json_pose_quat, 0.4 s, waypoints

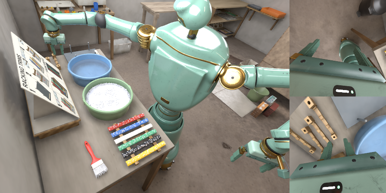R 358 -731 904, 1 1 -100, -77 64 0, 37. L 300 471 936, 1 0 -100, 34 -94 0, 110. Base. Camera 815 214 1520, -62 -34 -70, -59 79 15
{"right": {"position": [0.358, -0.731, 0.904], "rotation": [0.004, -0.423, 0.906, 0.003], "gripper": 0.037}, "left": {"position": [0.300, 0.471, 0.936], "rotation": [0.001, 0.985, 0.171, 0.004], "gripper": 0.110}, "base": [0.000, 0.000, 0.000]}

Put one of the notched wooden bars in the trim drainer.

{"right": {"rotation": [0.001, -0.425, 0.905, 0.003]}, "left": {"position": [0.300, 0.470, 0.936]}, "base": [-0.010, -0.042, 0.049]}
